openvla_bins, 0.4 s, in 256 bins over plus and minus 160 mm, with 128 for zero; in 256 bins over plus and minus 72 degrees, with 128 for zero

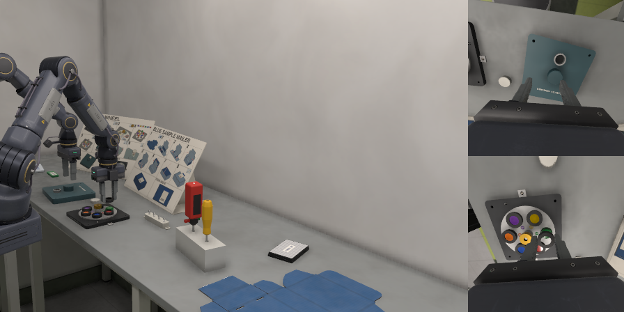R -465 154 1762, -4 97 24, 74 -13 66, 34. L -668 78 1930, -4 97 24, -69 -20 70, 56. Base. Camera 651, 4 -97 -24

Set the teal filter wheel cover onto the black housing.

128 128 128 128 128 128 56 120 124 143 128 117 125 131 128 128 128
